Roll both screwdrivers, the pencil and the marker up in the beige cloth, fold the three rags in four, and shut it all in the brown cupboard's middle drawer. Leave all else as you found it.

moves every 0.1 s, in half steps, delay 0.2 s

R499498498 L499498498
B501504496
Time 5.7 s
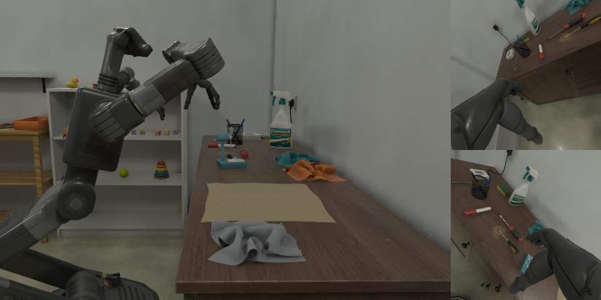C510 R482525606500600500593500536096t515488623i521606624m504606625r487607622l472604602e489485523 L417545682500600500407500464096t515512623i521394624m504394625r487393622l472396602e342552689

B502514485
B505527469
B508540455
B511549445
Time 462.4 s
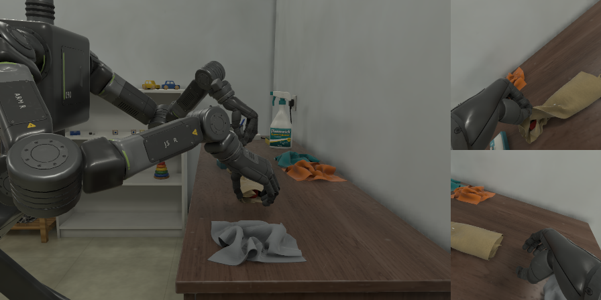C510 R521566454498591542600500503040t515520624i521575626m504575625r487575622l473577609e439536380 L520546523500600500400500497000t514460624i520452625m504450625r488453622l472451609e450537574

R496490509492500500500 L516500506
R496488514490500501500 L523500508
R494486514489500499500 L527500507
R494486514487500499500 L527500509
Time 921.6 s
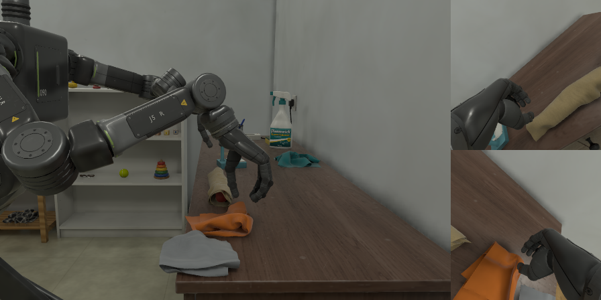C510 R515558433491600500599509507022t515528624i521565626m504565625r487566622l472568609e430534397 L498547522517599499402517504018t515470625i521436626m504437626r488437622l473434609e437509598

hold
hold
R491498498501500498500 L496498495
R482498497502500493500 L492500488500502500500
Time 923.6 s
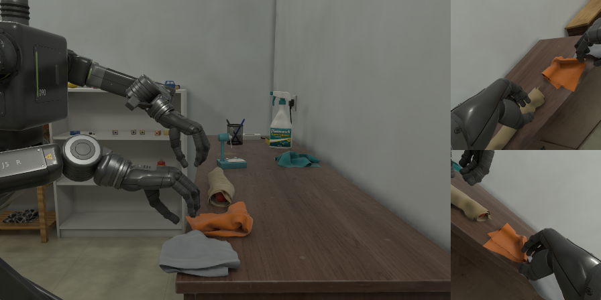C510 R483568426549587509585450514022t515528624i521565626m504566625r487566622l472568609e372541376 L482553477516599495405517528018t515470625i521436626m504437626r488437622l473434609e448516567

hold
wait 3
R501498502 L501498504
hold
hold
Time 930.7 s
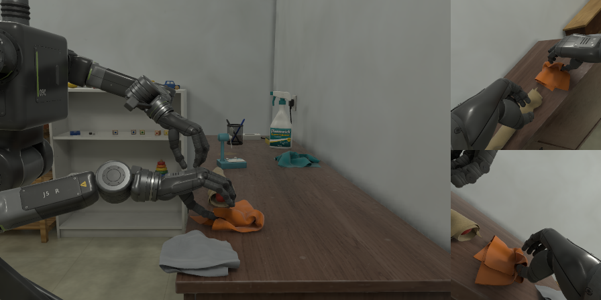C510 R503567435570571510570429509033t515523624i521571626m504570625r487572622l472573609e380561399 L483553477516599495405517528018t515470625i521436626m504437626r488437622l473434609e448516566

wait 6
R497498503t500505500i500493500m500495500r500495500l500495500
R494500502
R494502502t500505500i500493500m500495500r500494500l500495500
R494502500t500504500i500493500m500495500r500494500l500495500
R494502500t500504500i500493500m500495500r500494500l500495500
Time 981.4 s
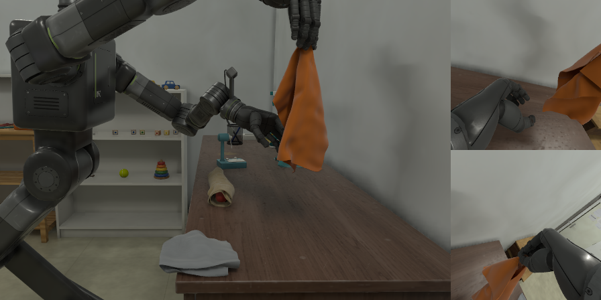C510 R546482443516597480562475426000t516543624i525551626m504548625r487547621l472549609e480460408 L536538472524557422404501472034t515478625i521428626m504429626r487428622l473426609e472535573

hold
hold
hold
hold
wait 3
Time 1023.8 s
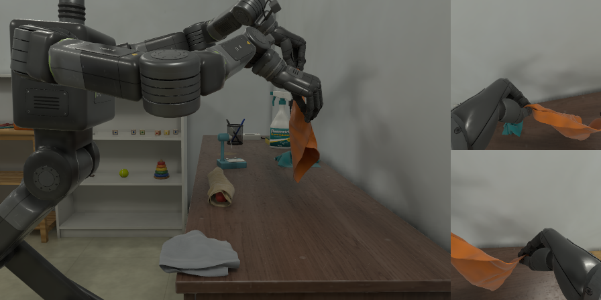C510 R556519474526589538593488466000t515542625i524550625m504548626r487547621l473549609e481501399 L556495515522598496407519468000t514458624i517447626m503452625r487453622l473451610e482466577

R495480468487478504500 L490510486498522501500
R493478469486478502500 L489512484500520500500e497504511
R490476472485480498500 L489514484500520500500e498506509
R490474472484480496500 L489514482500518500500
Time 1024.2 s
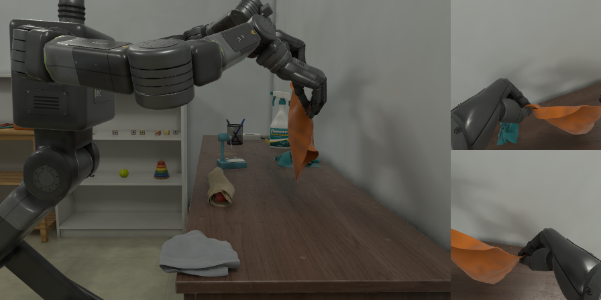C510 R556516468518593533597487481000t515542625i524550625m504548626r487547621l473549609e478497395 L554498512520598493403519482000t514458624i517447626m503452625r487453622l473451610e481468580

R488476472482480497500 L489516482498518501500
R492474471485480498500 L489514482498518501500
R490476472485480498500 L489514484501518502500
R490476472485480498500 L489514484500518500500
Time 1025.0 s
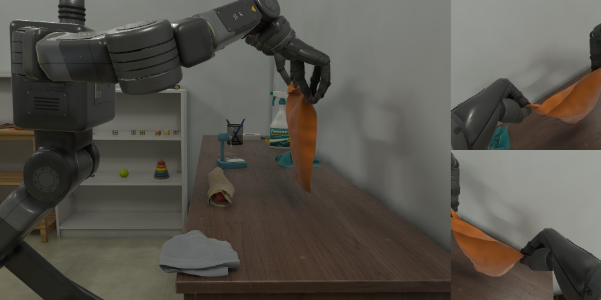C510 R552508456515597517598483510000t514542625i524549625m504548626r487547621l473549609e473492388 L551504505517598488402518505000t514458624i517447626m503452625r487453622l473451610e481473582

R495490491494492500500 L495504495500506500500
R496496495
L498498501500502500500
hold
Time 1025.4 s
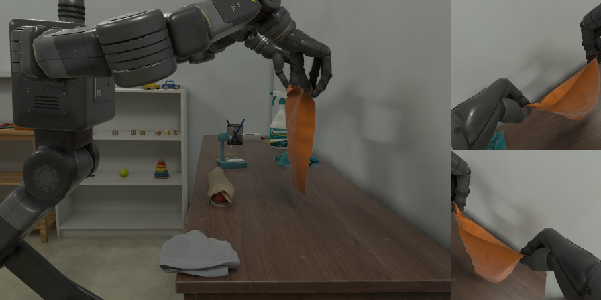C510 R552506453515598513597483517000t514542625i524549625m504548626r487547621l473549609e472490386 L550506503516598487402518510000t514458624i517447626m503452625r487453622l473451610e482473583

hold
hold
hold
hold
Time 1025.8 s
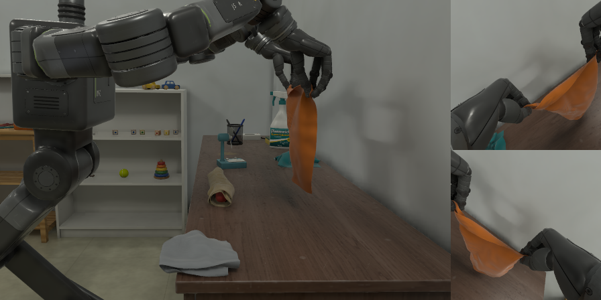C510 R552506453515598513597483517000t514542625i524549625m504548626r487547621l473549609e472490386 L550506503516598487402518511000t514458624i517447626m503452625r487453622l473451610e482473583

hold
hold
R497498505
hold
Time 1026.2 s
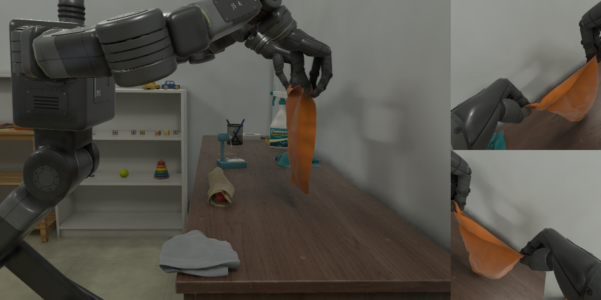C510 R552506453515598513597483517000t514542625i524549625m504548626r487547621l473549609e472490386 L550506503516598487402518511000t514458624i517447626m503452625r487453622l473451610e482473583

hold
hold
hold
hold
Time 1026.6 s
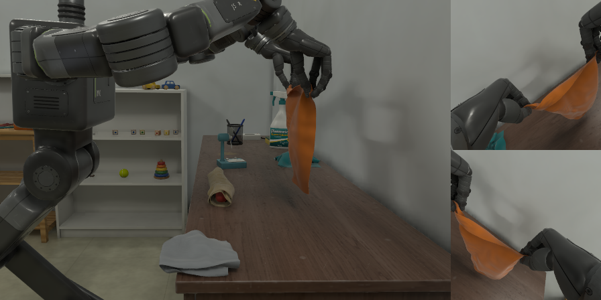C510 R552506454515598513597483517000t514542625i524549625m504548626r487547621l473549609e472490387 L550506503516598487402518511000t514458624i517447626m503452625r487453622l473451610e482473583

hold
hold
hold
hold
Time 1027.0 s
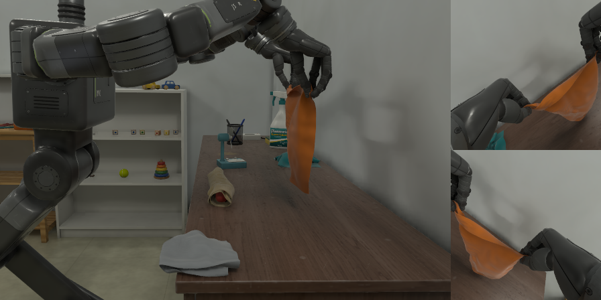C510 R552506454515598513597483517000t514542625i524549625m504548626r487547621l473549609e472490387 L550506503516598487402518511000t514458624i517447626m503452625r487453622l473451610e482473583

hold
hold
hold
hold
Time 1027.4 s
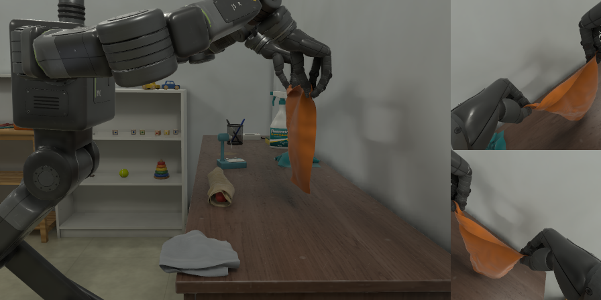C510 R552506454515598513597483517000t514542625i524549625m504548626r487547621l473549609e472490387 L550506503516598487402518511000t514458624i517447626m503452625r487453622l473451610e482473583

hold
hold
R498496501
R498496499 L497498503500498500500
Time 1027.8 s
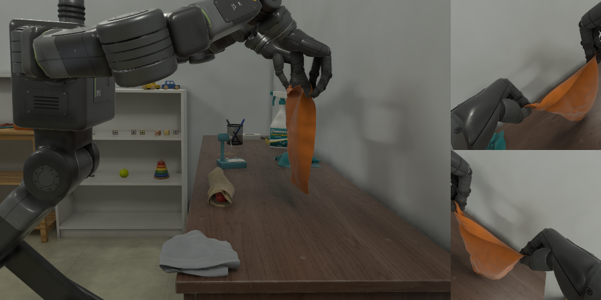C510 R552506454515598513597483517000t514542625i524549625m504548626r487547621l473549609e472490387 L550506503516598487402518511000t514458624i517447626m503452625r487453622l473451610e482473583

R497496497498502499500 L497498505502496501500
R496496495498506499500 L496498507502496501500
R496498495496508499500 L496498509504494501500
R496498493498508499500 L497500511504494499500
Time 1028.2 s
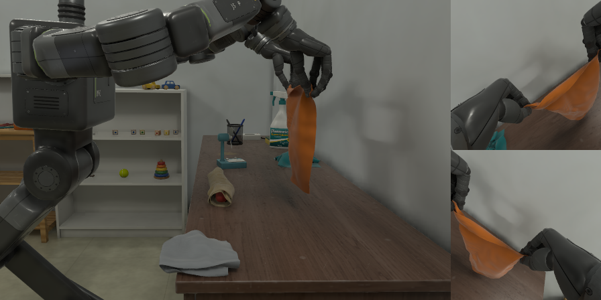C510 R552506453515598512597483515000t514542625i524549625m504548626r487547621l473549609e472490386 L550506504516598488402517509000t514458624i517447626m503452625r487453622l473451610e482473582

R496496495496506499500 L497498511504494499500
R496496493498506499500 L496498509502494499500
R497496497498504499500 L498498507502496499500
R497498497 L498498507502496499500
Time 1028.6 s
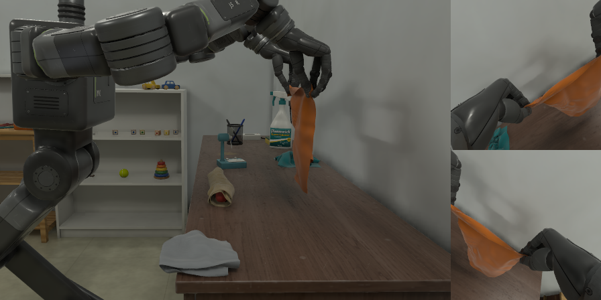C510 R551506451517598510598482511000t514542625i525550625m504548626r487547621l473549609e472489386 L550506505517598491402517505000t514458624i517447626m503452625r487453622l473451610e481472582

hold
hold
hold
R498496499
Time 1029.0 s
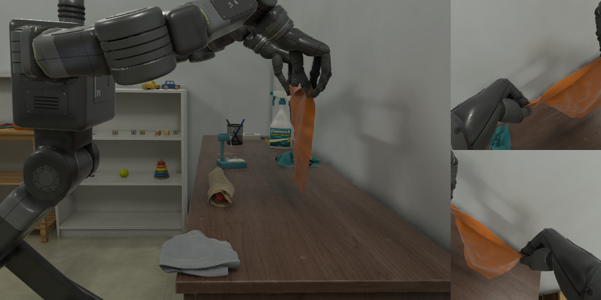C510 R551506451517598509598482510000t514542625i525550626m504548626r487547621l473549609e472489386 L550506506517598492402517504000t514458624i517447626m503452625r487453622l473451610e482472582

hold
hold
hold
hold
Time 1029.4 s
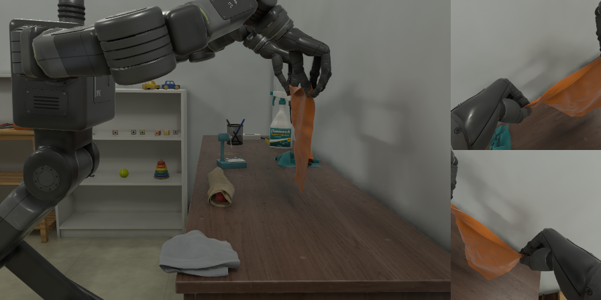C510 R551506451517598509598482510000t514542625i525550626m504548626r487547621l473549609e472489386 L550506506517598492402517504000t514458624i518447626m503452625r487453622l473451610e482472582

hold
hold
hold
hold
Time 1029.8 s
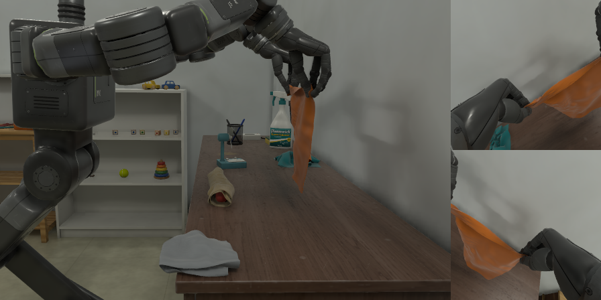C510 R551506451517598509598482510000t514542625i525550626m504548626r487547621l473549609e472489386 L550506506517598492402517504000t514458624i518447626m503452625r487453622l473451610e482472582

L499498504498500501500
L499498504495500504500
L500498506489500505500
L500498506483500505500
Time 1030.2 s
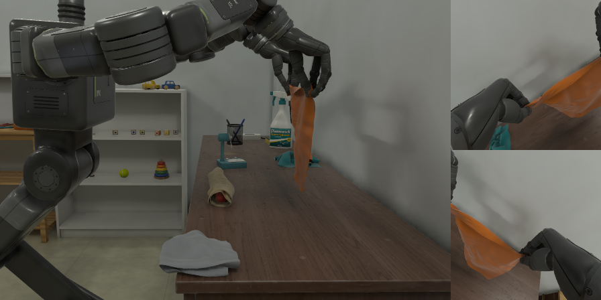C510 R551506451517598509598482510000t514542625i525550626m504548626r487547621l473549609e472489386 L550506505516598490401516503000t514458624i517447626m503452625r487453622l473451610e482472582

L500500506477498507500
L500500506473498508500
L500498508472498510500
L500498506472500510500
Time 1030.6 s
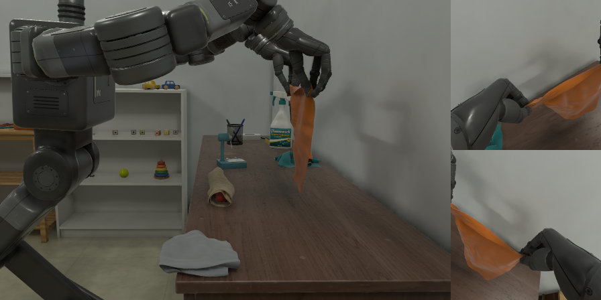C510 R551506451517598509598482510000t514542625i525550626m504548626r487547621l473549609e472489386 L550506505511596475401512501000t514458624i517447626m503452625r487453622l473451610e481476585

L502498506471500508500
L501500504471500508500e493522521
L499500504471498508500
L499500504472498510500
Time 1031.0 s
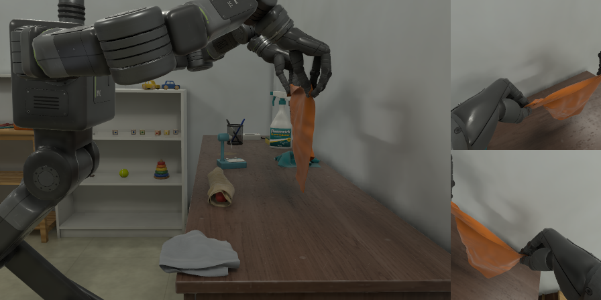C510 R551506451517598509598482510000t514542625i525550626m504548626r487547621l473549609e472489386 L550506505506591460400507499000t514458624i517447626m503452625r487453622l473451610e479480590

L499498504472498510500
L499498504471498508500
L499500504471496508500
L499500504473494508500
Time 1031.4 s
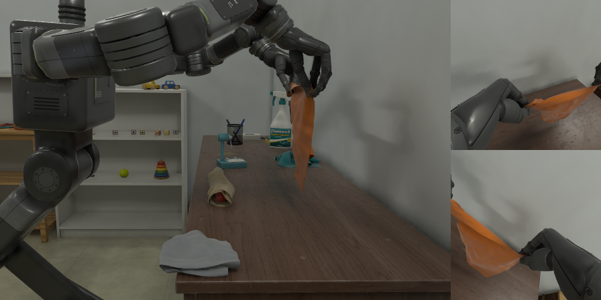C510 R551506451517598509598482510000t514542625i525550626m504548626r487547621l473549609e472489386 L550506505501581442400499497000t514458624i517447626m503452625r487453622l473451610e478485593

L497498505473494508500
L497498505473494508500
L497498505473492508500
L497500505474492510500
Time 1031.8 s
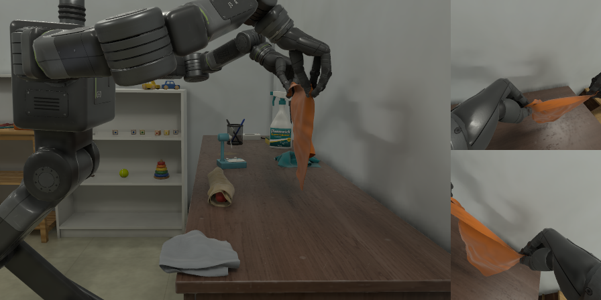C510 R551506451517598509598482510000t514542625i525550626m504548626r487547621l473549609e472490386 L550506505500570428401493493000t514458624i517447626m503452625r487453622l473451610e476490597

L497500505471492508500e488520516
L499500504471494508500
L497500505473494508500
L497500505473494508500
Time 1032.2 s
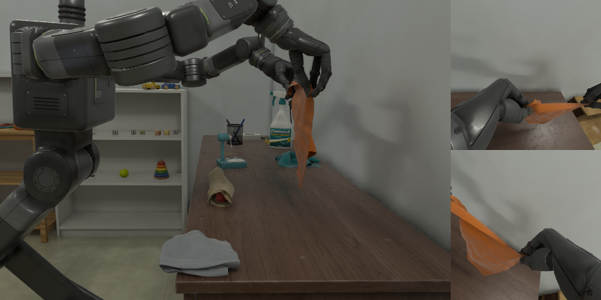C510 R551506451517598509598482510000t514542625i525550626m504548626r487547621l473549609e472489386 L550505505500555417402485490000t514458624i517447626m503452625r487453622l473451610e474495600

L497500505473492508500
L497500503474492510500
L497498503476494509500
L497498505479494506500
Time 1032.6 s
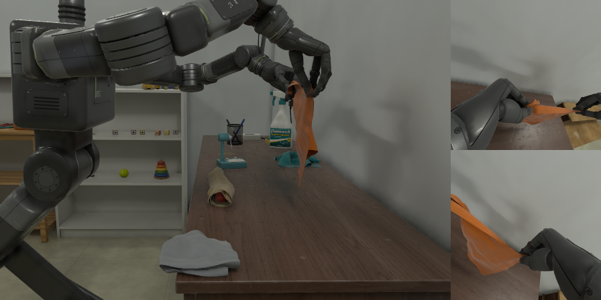C510 R551506451517598509598482510000t514542625i525550626m504548626r487547621l473549609e472489386 L550505505502540408403478489000t514459624i517447626m503452625r487453622l473451610e472500602

L499498504483496505500
L499498502488498503500
hold
hold
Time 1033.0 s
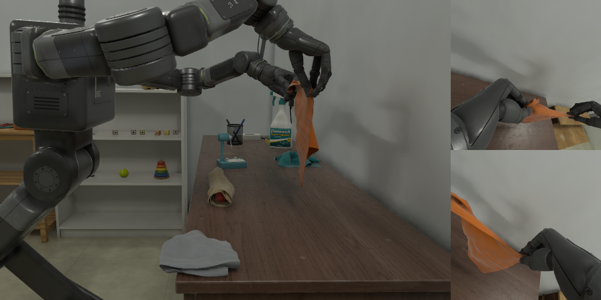C510 R551506451517598509598482510000t514542625i525550626m504548626r487547621l473549609e472489386 L550505505502530405404473489000t515459624i517447626m503452625r487453622l473451610e470503603

hold
hold
hold
hold
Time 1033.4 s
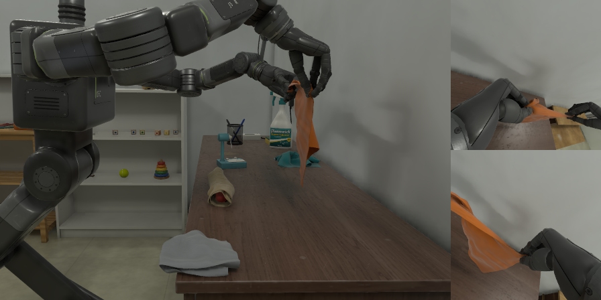C510 R551506451517598509598482510000t514542625i525550626m504548626r487547621l473549609e472489386 L550505505502530405404473489000t515459624i517447626m503452625r487453622l473451610e470503603

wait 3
L497498503501498502500
L497500503499496504500
L496500501497494511500
L498500501494494516500
L498498499492492523500
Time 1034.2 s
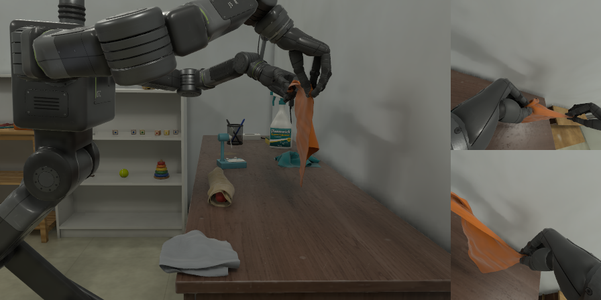C510 R551506451517598509598482510000t514542625i525550626m504548626r487547621l473549609e472489386 L550505506504529404405470487000t515459624i517447626m503452625r487453622l473451610e470503603

L498498501493490525500
L496498499491488527500
L496498501491488527500
L496498501491488527500
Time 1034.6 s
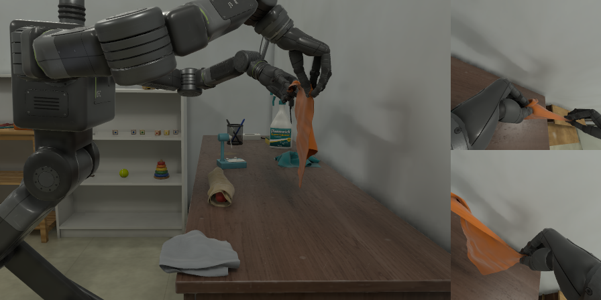C510 R551506451517598509598482510000t514542625i525550626m504548626r487547621l473549609e472489386 L550505505505525403411457484000t515459624i517447626m503452625r487453622l473451610e471502602

L498498501491488526500
L496498499491488526500e507486494
L496498499491488527500
L496498501491488527500
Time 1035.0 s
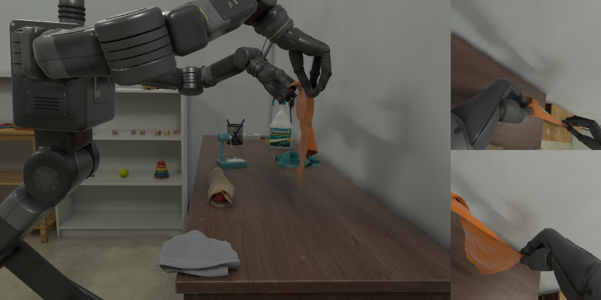C510 R551506451517598509598482510000t514542625i525550626m504548626r487547621l473549609e472489386 L550505505509520402422440481000t515459624i517447626m503452625r487453622l473451610e472501601

L496500501491490527500
L498498501491490526500
L496498499491488527500
L496498499491488527500
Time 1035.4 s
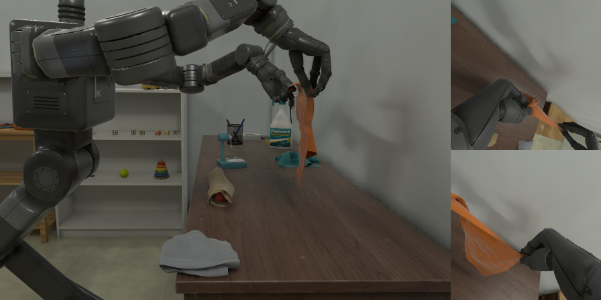C510 R551506451517598509598482510000t514542625i525550626m504548626r487547621l473549609e472489386 L550505505513516402438424479000t515459624i517447626m503452625r487453622l473451610e473499600

L496498499489488526500
L496500501487490527500
L496500501486490525500
L497500503486490525500
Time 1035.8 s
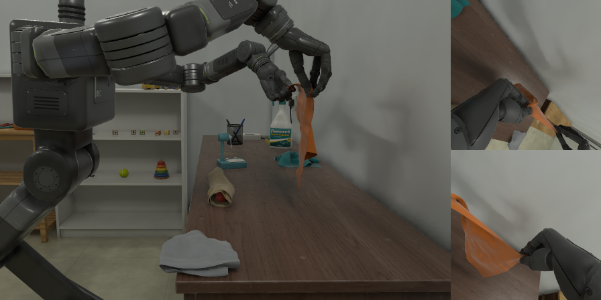C510 R551506451517598509598482510000t514542625i525550626m504548626r487547621l473549609e472489386 L550505504518511402454413481000t515459624i517447626m503452625r487453622l473451610e474499599

L497498503486490525500
L497498503484490525500
L496498501484490525500
L496500501484490525500
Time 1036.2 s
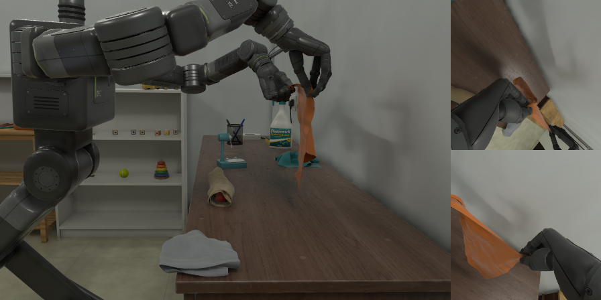C510 R551506451517598509598482510000t514542625i525550626m504548626r487547621l473549609e472489386 L550505504523507403469406486000t516459624i517447626m503453625r487453622l473451610e474500598

L496498501486490525500
L497498503486490525500
L496498501486490525500
L496500501484490525500e500500500
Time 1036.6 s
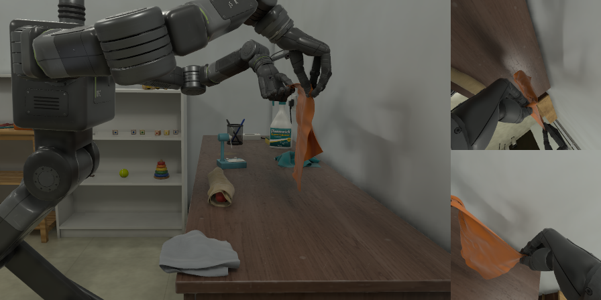C510 R551506451517598509598482510000t514542625i525550626m504548626r487547621l473549609e472489386 L550505504530501404488401495000t516459624i517447626m503453625r487453622l473451610e474501597

L496500501484490525500
L497498503486490525500
L495498504486490525500
L494498502486490525500
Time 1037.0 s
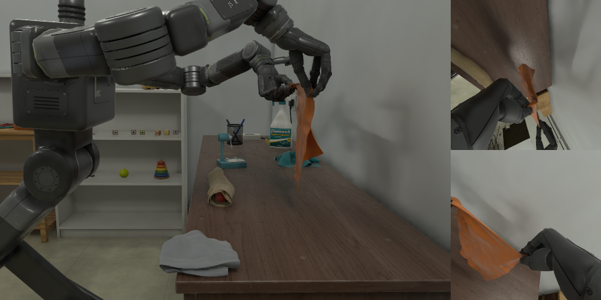C510 R551506451517598509598482510000t514542625i525550626m504548626r487547621l473549609e472489386 L550505504535497406503400504000t516459624i517447626m503453624r487453622l473451610e474501597

L496500501484490525500
L496498501486490523500
L497498503489492520500
L497496503491494513500
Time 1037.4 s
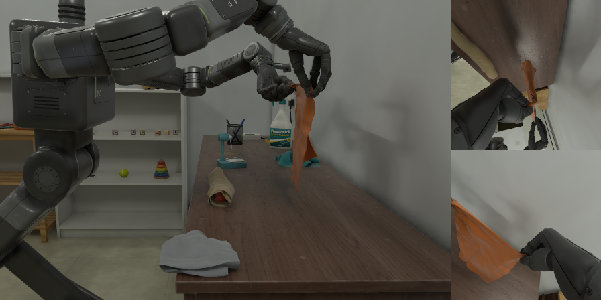C510 R551506451517598509598482510000t514542625i525550626m504548626r487547621l473549609e472489386 L550505504543495410521403515000t516459624i517447626m503453624r487453622l473451610e474503597

L497498503494496508500
hold
hold
L499498502500500500500
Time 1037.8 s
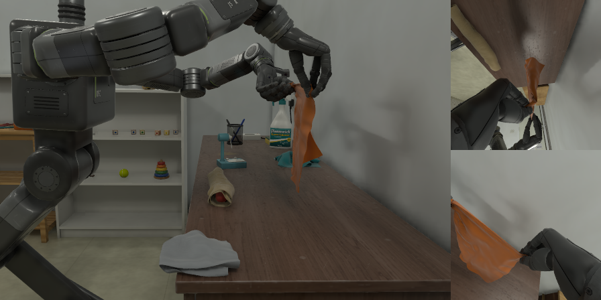C510 R551506451517598509598482510000t514542625i525550626m504548626r487547621l473549609e472489386 L549505504546494411527406520000t516459624i517447626m503453624r487453622l473451610e474503597

hold
hold
hold
hold
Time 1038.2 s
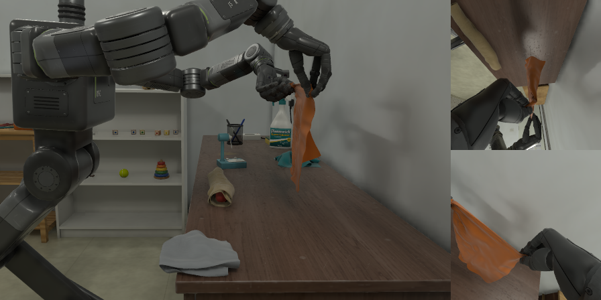C510 R551506451517598509598482510000t514542625i525550626m504548626r487547621l473549609e472489386 L550505504546494411527406520000t516459624i517447626m503453624r487453622l473451610e474503597

hold
hold
hold
hold
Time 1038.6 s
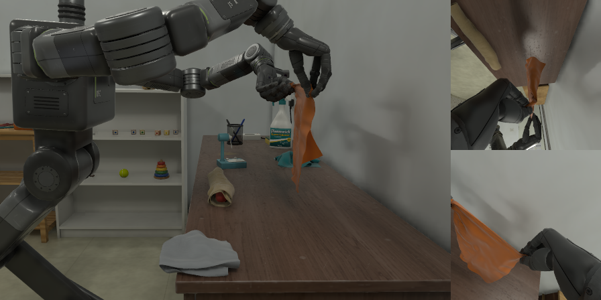C510 R551506451517598509598482510000t514542625i525550626m504548626r487547621l473549609e472489386 L550505504546494411527406520000t516459624i517447626m503453624r487453622l473451610e474503597

hold
hold
hold
hold
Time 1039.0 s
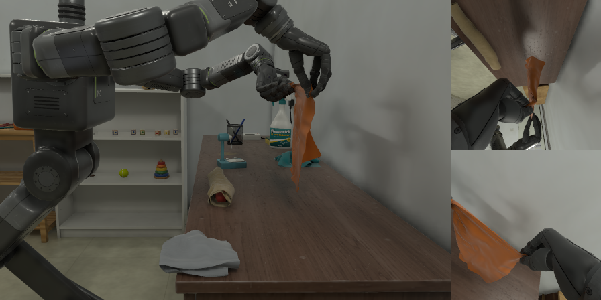C510 R551506451517598509598482510000t514542625i525550626m504548626r487547621l473549609e472489386 L550505504546494411527406520000t516459624i517447626m503453624r487453622l473451610e474503597

hold
hold
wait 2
R504498499 L502498501
R510500499499500498500 L511500501501500498500
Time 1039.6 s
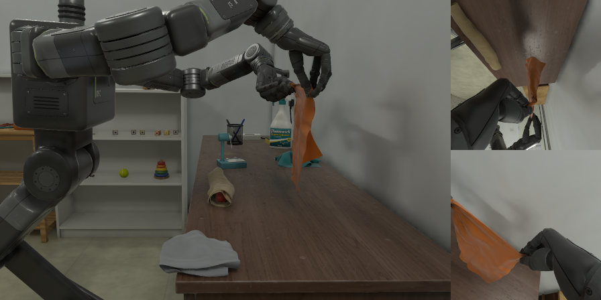C510 R551506451517598509598482510000t514542625i525550626m504548626r487547621l473549609e472489386 L550505504546494411527406520000t516459624i517447626m503453624r487453622l473451610e474503597

R523504502499500496500 L523502502503500497500
R534508503500500494500 L536506502503500495500
R546510501500502494500 L546508501503500495500
R552510502502502493500 L552510502503500495500
